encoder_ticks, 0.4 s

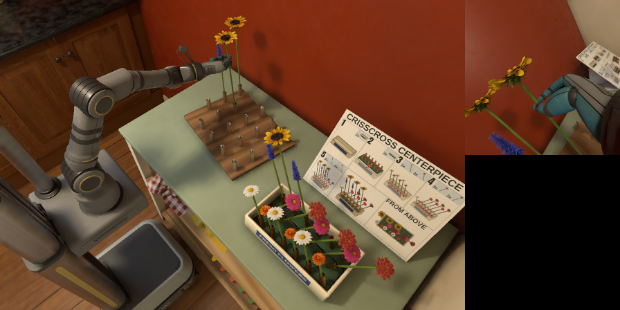R joints 4 21 15 102 47 -41 35, 672 23 292, 93 31 -17, 33 -93 12, 0, tips 13 33 104, 13 48 105, 6 37 58. Torso joints 540. Base. Camera 44 -695 1017, 39 43 -81, 74 -68 -1
2098,2286,2221,3203,2580,1584,2451,0,13,33,104,13,48,105,6,37,58,540,0,0,2048

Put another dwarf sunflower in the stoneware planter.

2096,2275,2220,3193,2602,1598,2427,0,13,37,103,14,45,104,6,37,58,540,0,0,2048
